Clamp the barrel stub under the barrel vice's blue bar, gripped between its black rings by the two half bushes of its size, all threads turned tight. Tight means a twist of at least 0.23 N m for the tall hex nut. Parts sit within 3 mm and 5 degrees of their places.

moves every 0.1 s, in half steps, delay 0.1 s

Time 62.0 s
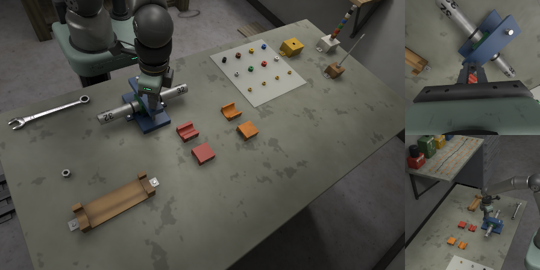C556 R490637357500600499529501596017e456532427

R500502500500532500500
R500500500500510500500
hold
hold
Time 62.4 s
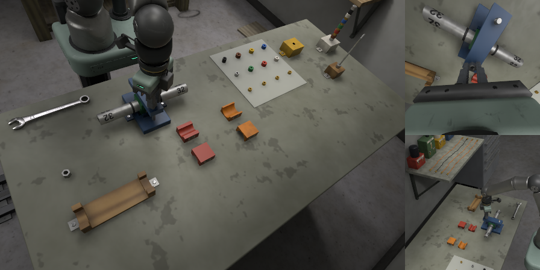C556 R490637357500600499543500591017e456532428

R500502500500476500510
R500502500500450500500
R500500500500420500500
R500498500500398500500
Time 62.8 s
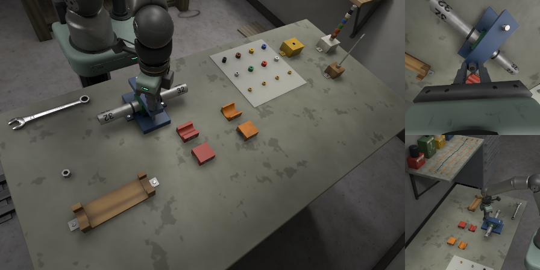C556 R490637357500600500507500600027e455532427

R500498500500390500500
R500500500500386500500
R500500500500386500500
R500500500498386499500
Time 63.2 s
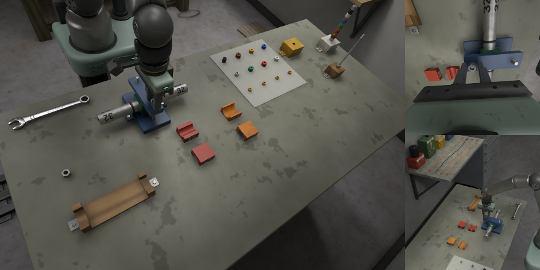C556 R490637357500600500429500570027e452532425

R500500500498386499500
R500500500499386502500
R500500500499386502500
R500500500500388500500
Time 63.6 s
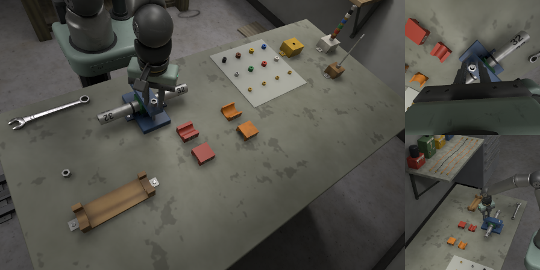C556 R491637357501600499401501489027e450531424

R498500499500388500500
R500500500499386502500
R500500500499386502500
R500500500500388500500e499500497
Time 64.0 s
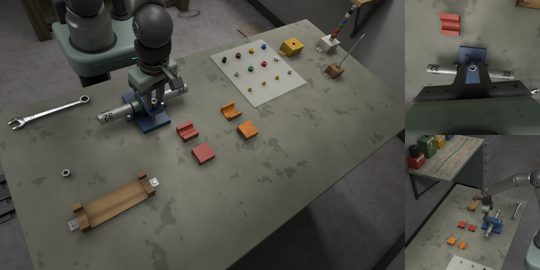C556 R490637357500600499444500417027e448531422

R500500500500386500500
R502500501500386500500
R498500499500386500500
R498500499497386501500
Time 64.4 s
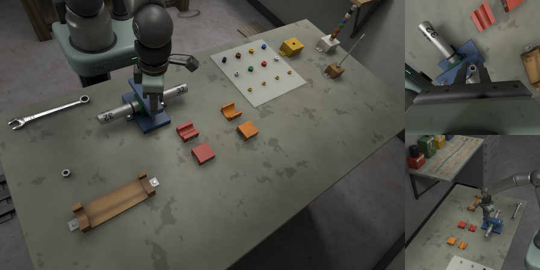C556 R490637357501600500528500404027e447531421

R500500500497386501500
R500500500500388500500
R500500500500388500500
R500500500500390500500
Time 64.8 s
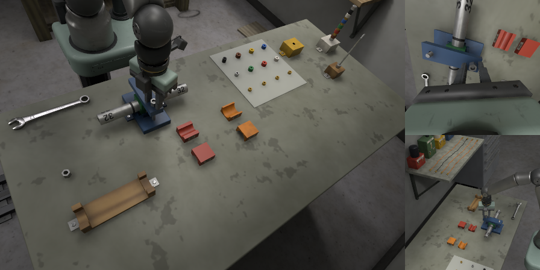C556 R490637357500600500592499460027e445531420

R500500500500412500500
R500500500500438500500
R500500500500468500500
R500500500500490500500
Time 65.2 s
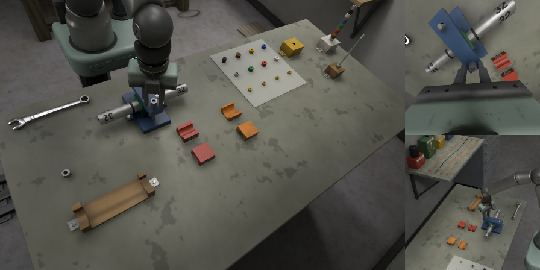C556 R490637357500600500600500508027e444531419

hold
hold
R500500500500524500488
R500500500500552500500
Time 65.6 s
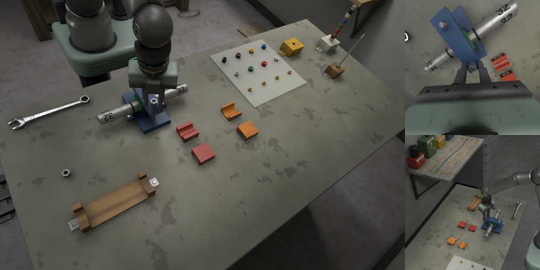C556 R491637357500600500600500502017e444531419

R500500500500580500500
R500500500500602500500
R500500500500612500500
R500500500500614500500
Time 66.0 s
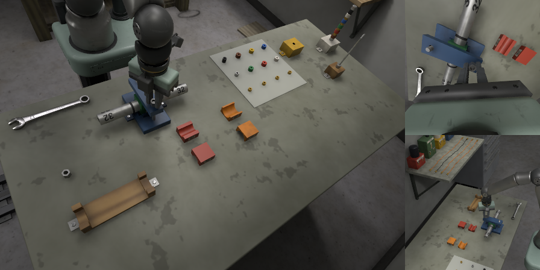C556 R491637357500600500576500435017e445531420

R500500500500614500500
R500500500501614498500
R500500500501614498500
R500500500500616500500
